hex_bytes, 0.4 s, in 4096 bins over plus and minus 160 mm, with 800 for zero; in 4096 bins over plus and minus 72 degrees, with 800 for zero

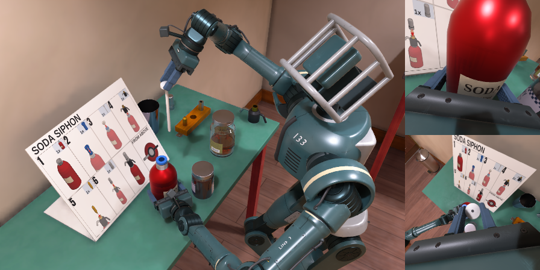R -107 639 954, -55 82 -17, -30 -1 95, 32. L -137 1035 883, -48 17 86, 87 0 49, 93. Base. Camera 1914, 0 66 75, 100 0 0

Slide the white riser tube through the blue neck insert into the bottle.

8EA540A07865801772C8A8008008008008008004F2800800800
